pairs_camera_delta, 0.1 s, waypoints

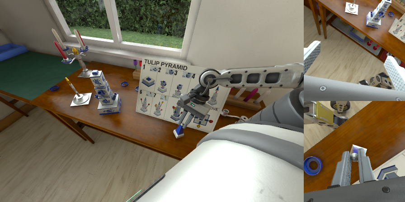R 132 98 447, -28 84 47, -73 -50 46, 13. L -431 89 -49, 0 -9 100, 99 -10 -1, 110. Base. Head -33 48. Camera 513, 0 -67 -74

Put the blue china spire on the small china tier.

R: position x=-30 y=-34 z=-24 rotation rx=+0.1 ry=+6.6 rz=+7.3 grip=-6 | L: position x=+0 y=+0 z=+0 | base forward=+0 left=+0 turn_left=+0.0 | head pan=+0.4 tilt=-0.3
